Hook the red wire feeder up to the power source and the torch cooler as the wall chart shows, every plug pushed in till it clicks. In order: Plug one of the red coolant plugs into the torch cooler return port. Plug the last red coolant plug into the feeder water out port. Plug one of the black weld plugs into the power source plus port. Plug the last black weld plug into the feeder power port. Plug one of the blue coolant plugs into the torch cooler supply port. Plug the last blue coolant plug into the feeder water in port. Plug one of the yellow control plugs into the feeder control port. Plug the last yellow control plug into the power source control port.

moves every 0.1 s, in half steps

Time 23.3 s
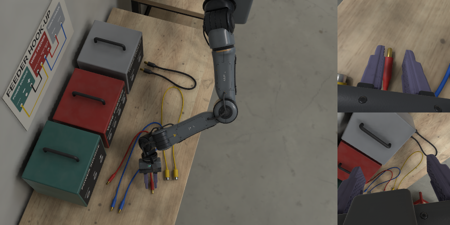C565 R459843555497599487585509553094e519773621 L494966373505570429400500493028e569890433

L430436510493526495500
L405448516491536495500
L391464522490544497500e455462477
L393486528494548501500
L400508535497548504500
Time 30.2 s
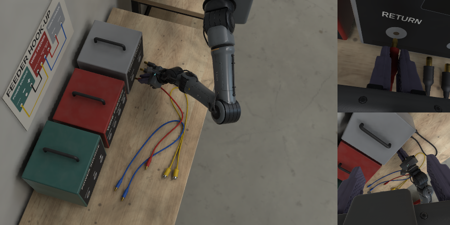C565 R459843555497599487585509553094e519772621 L479958503428564524529496596014e567881427

L489502504
L489500504
L490500502
L490500502
L491500503
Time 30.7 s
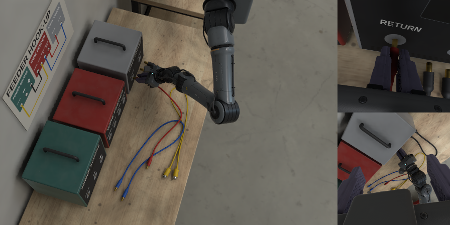C565 R459843555497599487585509553094e519772621 L476959504428564524529496596014e566883428

L491498503
L490498502
L485498504
L483498506
L483498506
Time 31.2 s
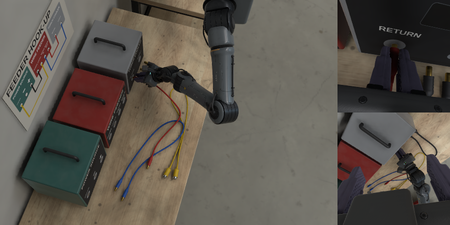C565 R459843555497599487585509553094e519772621 L474959505428565524529496596014e565885429

L485496506
L481496505
L479496507
L474496508
L472494510
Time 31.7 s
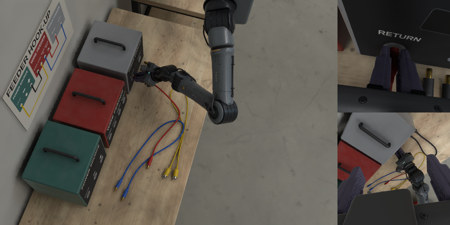C565 R459843555498599487585509553094e519772621 L473959505429566524529497596014e564886430

L472494508
L470492510
L466492511
L462492512
L491498505502500502500
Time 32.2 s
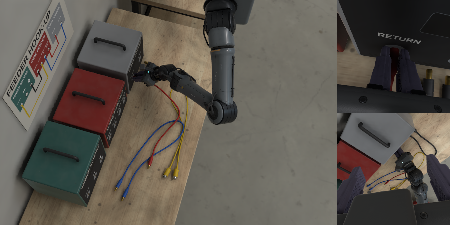C565 R460843554498599487585509553094e519772621 L472959505430567523529497596014e564886430

L491496505503500505500
hold
hold
hold
hold
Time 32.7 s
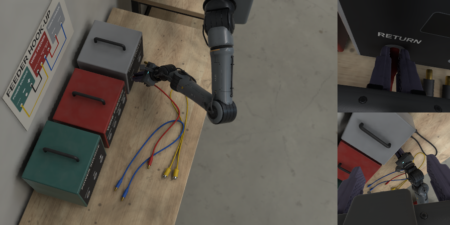C565 R459843555497599487585509553094e519772621 L472959505429567523528497596014e564886430

L491496505503502507500
L493498503
hold
hold
L500496500
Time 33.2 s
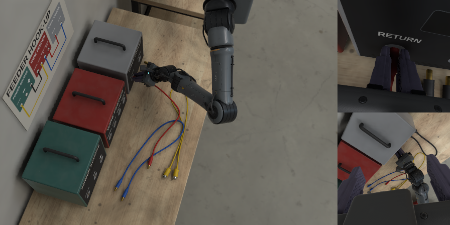C565 R459843555497599487585509553094e519772621 L472959505428566524529496596014e564886430

L504496499
L506496499
hold
hold
L502500498500500500500
hold
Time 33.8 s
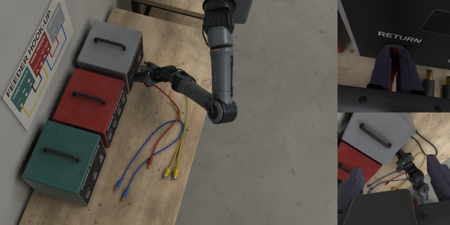C565 R459843555497599487585509553094e519772621 L472959505428565525529496596014e565885429

L502500498
hold
L500500500
hold
hold
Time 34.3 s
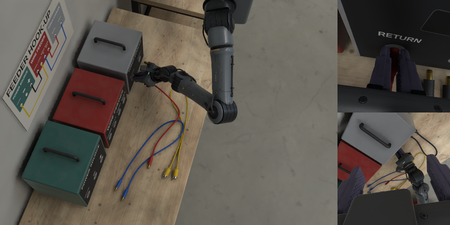C565 R459843555497599487585509553094e519772621 L472959505428565525529496596014e565885429

hold
L500500498500500500514
hold
hold
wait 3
L502498500
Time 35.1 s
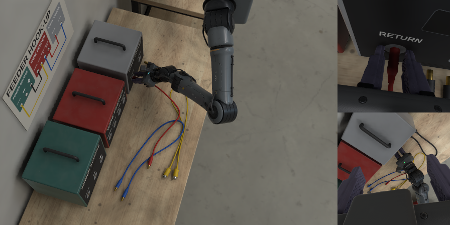C565 R459843555497599487585509553094e519772621 L472959505428565525529496596028e565885429

L510492498
L519482493
L526472486500498502500
L530466476498492502500
L529464458496484499500
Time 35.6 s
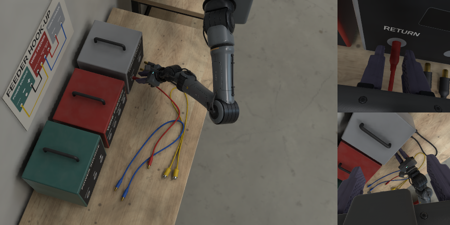C565 R459843555497599487585509553094e519772621 L478953502427565522527497596028e565877425

L521466439496476499500
L512474419492466501500
L506484408490456500500
L505486402490452499500
L503488397488450496500
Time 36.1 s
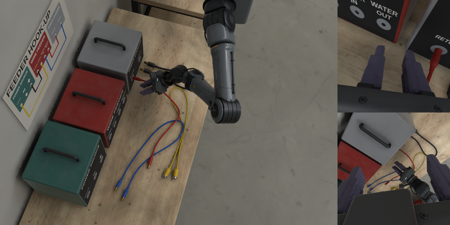C565 R459843555497599487585509553094e519773621 L482946480425566492493504600028e565867422

L502486395488450496500
L506488396490450497500
L508492394491450495500
L510498396493450495500e510510503
L510506406498454498500e531510507
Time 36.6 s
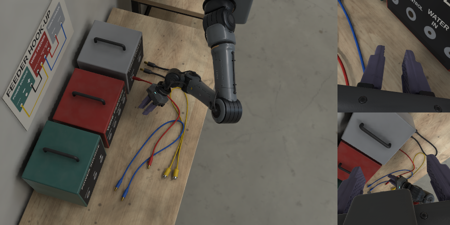C565 R459843555497599487585509553094e519772621 L484943452441567455450513585028e567868422

L513516411502456498500e572532521
L521528404506454499500e604566546
L525536401508452503500e608590573
L527542401509452505500e584600588
L526544407511454508500
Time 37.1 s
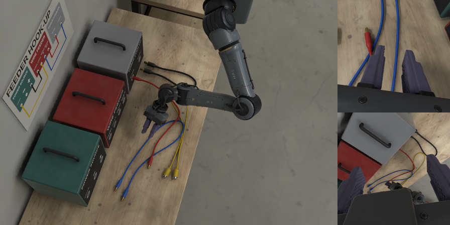C565 R459843555497599487585509553094e519772621 L490952425465570437417508556028e591887438

L525540417509460507500
L518534432507466507500
L511524451505476505500
L506514471504486503500
L504506486500492502500
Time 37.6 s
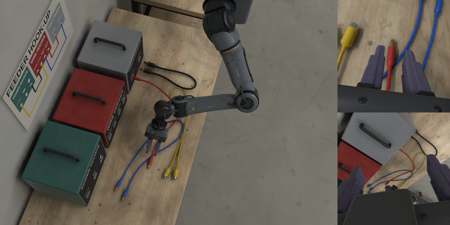C565 R459843555497599487585509553094e519773621 L495960409480573434405501530028e594902452

L501502496
hold
hold
L497508495502500500500
L495522491504500499500
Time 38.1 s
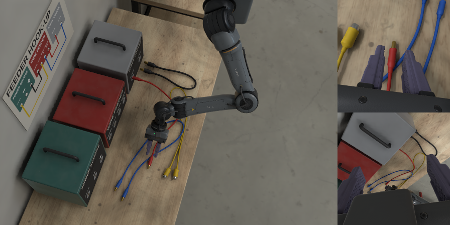C565 R459843555497599487585509553094e519773621 L495961407480572434404500529028e593902452

L494538487506500499500
L490550484508500499500
L492550487506500499500e479530529
L497544493504500499500
L500532498
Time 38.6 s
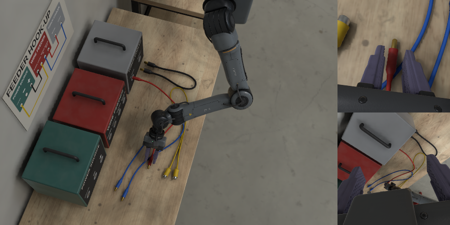C565 R459843555497599487585509553094e519772621 L493973404481576438404500529028e588910459

L500518500
L500508500
L500508500500500500472
hold
hold
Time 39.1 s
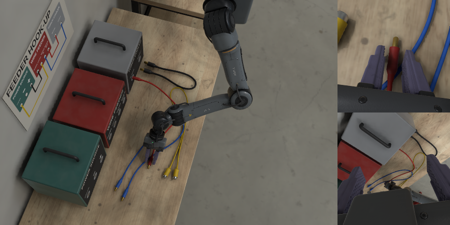C565 R459843555497599487585509553094e519772621 L493975404481576438404499529028e588910459

hold
hold
hold
hold
hold
L504494501500500498500
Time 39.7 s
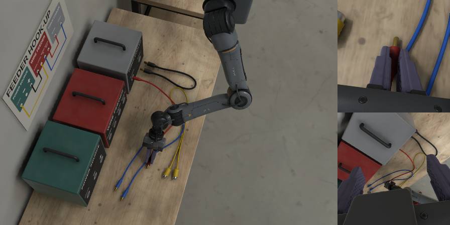C565 R458843555497599487585509553094e519772621 L492975404480576438404498529014e588910459

L500476502500502500500
L495458505500506502500
L494448513500510500500
L494446527500520500500
L489450543498530502500e535498523
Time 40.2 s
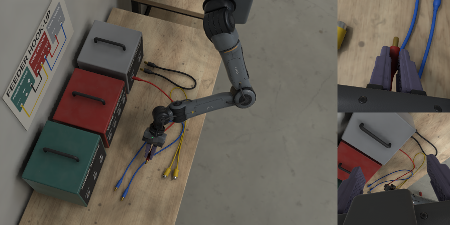C565 R459843555497599487585509553094e519772621 L491964408474576441407498538014e593909461

L487460557498540502500e539496526
L484468566498548500500e539492524
L486472569498552502500e537488522
L485474573498552502500e534484513
L485476575498550502500e528480500
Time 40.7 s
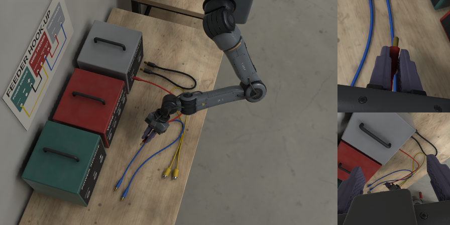C565 R459843555497599487585509553094e519772621 L487954426450574456433499574014e603906466

L485478573500552502500e522476487
L487486575500552502500
L489492575500552502500
L488496577500552502500
L489498575500552502500
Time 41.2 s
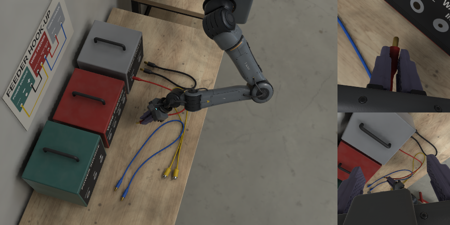C565 R459843555497599487585509553094e519772621 L484950447434573484476500597014e608899461

L489502575500552502500
L489502573500550502500
L488506569500546502500e478492470
L483510560502540502500e471502475
L475516547502528500500
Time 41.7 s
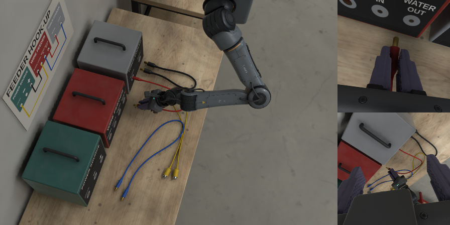C565 R459843555497599487585509553094e519772621 L481951465431572512517500599014e603896452

L469520532500516500500
L469524520500508500500
L472524512
L479518507
L485510504
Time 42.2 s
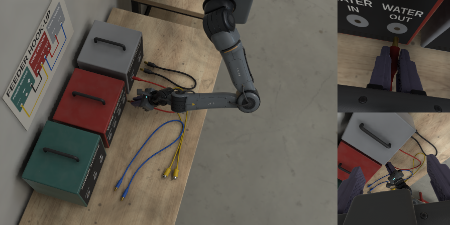C565 R459843555497599487585509553094e519772621 L472957472433571520528499596014e594900451

hold
hold
L500500500
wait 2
L498500502
L493500505
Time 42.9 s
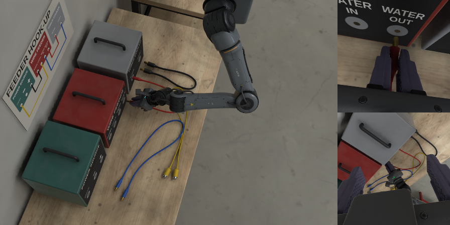C565 R459843555497599487585509553094e519772621 L471958472433571520528499596014e593901451

L489500504
L490500502
L491500503
L491500503
L490500502
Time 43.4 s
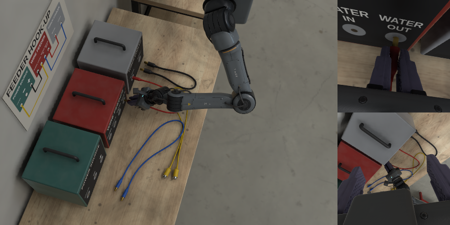C565 R459843555497599487585509553094e519772621 L468958473433571520528499596014e590902450

L490500502
L489500504
L487498504
L487498504
L485496506
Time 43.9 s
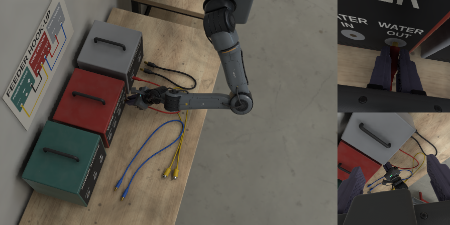C565 R459843555497599487585509553094e519772621 L466958474433572520528500596014e587903450

L485496506
L485496508
L481496507
L478494509
L474494508
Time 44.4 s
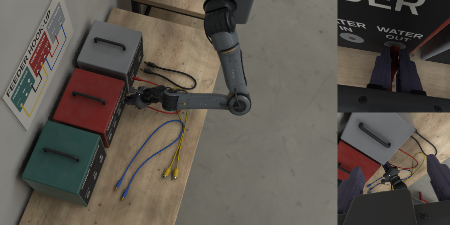C565 R459843555498599487584509553094e519772621 L465958474434573519528500596014e585904449

L472494510
L470492512
L470490512
L466490513
L461490514
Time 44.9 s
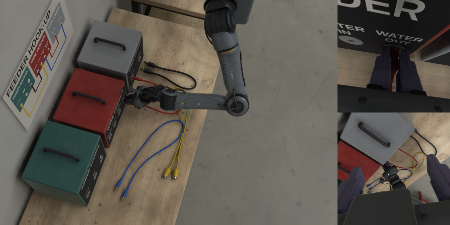C565 R460843555498599487585509553094e519772621 L464959474436574519528500596014e582904449

L489498504500500502500
hold
hold
hold
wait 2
L491498503
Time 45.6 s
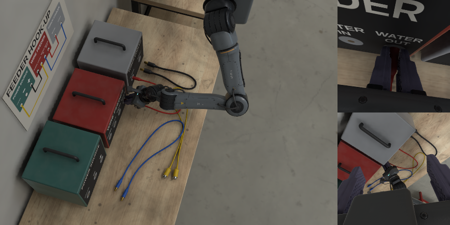C565 R459843555497599487585509553094e519772621 L464959475436575518528500596014e582904448

L493500503
L496500501502500502500
hold
hold
L500500500
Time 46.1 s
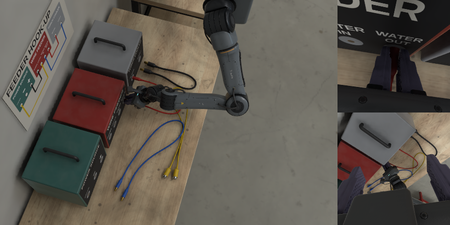C565 R459843555497599487585509553094e519772621 L464959475436574518528500596014e583903448

L506500499
hold
hold
L502500498
hold
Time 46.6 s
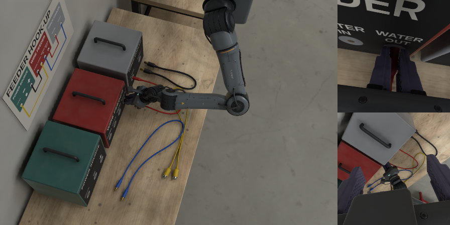C565 R458843555497599487585509553094e519772621 L464959475435574519528500596014e584903448

hold
hold
L500500500
hold
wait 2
L500500498500500500514
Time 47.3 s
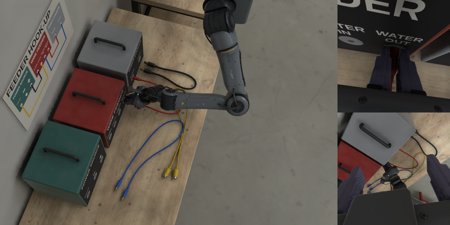C565 R459843555497599487585509553094e519772621 L464959475435574519528500596014e584903448

hold
hold
hold
hold
L506496499
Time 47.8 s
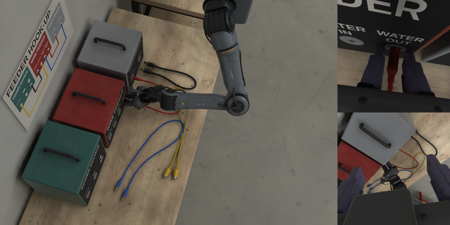C565 R459843555497599487585509553094e519772621 L464959474435574519528500596028e584903448

L516490498
L527480498
L535470497500500500506
L545466509502500498500
L557468527504500499500
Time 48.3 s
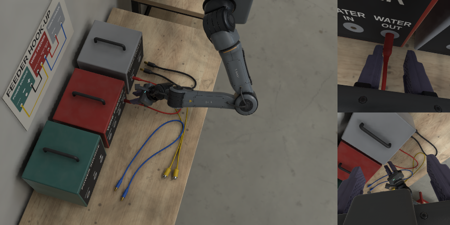C565 R459843555497599487585509553094e519772621 L474951475436574519528499596034e591898447

L567476549504500499500
L572486570506500499500e568492543
L571494581506500499500e570498559
L567498589504498499500
L555502593
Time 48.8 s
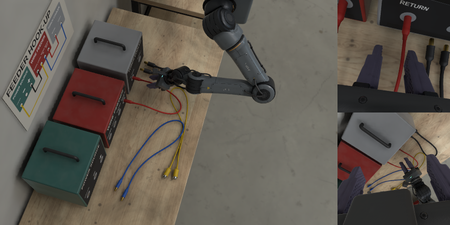C565 R459843555497599487585509553094e519772621 L493949496436574522527494596034e610896460

L542508597
L524512583498500502500
L509514558
L504518541498500502500
L499516536498500502500e509510548
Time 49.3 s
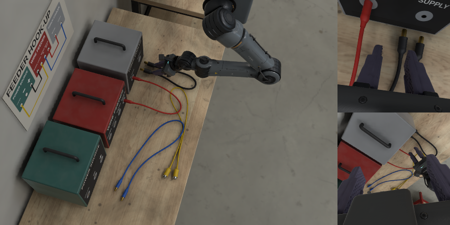C565 R459843555497599487585509553094e519772621 L497952515436574521527496596034e620899484

L498514540498500502500e480504457
L499518536498500502500e439500365
L502524527e407504350
L504526527498498502500e394510385
L504526525e411512430
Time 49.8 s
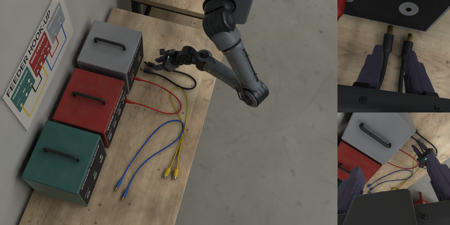C565 R459843555497599487585509553094e519772621 L498958524434573519527499596034e602901458

L502522516498500500500e442512467
L501512508498500500500e471508490
L502504502e490502497
hold
L500500500
hold
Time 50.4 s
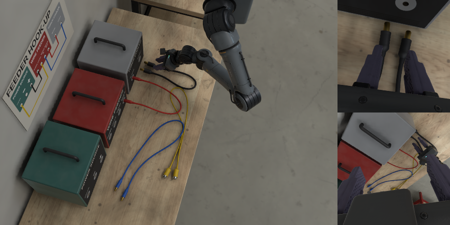C565 R459843555497599487585509553094e519772621 L498961526434573518526500596034e594903454

hold
L494506499500500502500
L486512496501500506500
L475518494504498513500
L467526493504498515500
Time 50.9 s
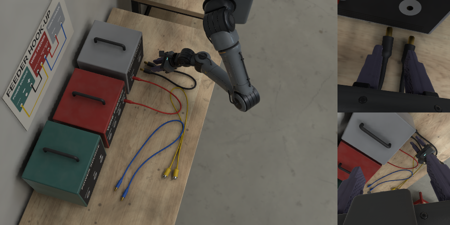C565 R459843555497599487585509553094e519772621 L494964525429568519526500597034e593903453

L466530495504498515500
L470530496502498512500
L478526499
L484526502502500502500
L488524502
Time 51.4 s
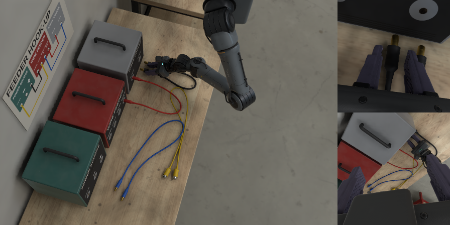C565 R459843555497599487585509553094e519772621 L487972524424563519525500597034e589907456

L490522502
L494518501
L494510501
L498506500
hold
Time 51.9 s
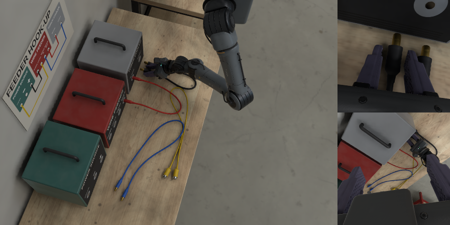C565 R459843555497599487585509553094e519772621 L485975524424563519525500597034e588909457

hold
L500500500500500500466
hold
hold
hold
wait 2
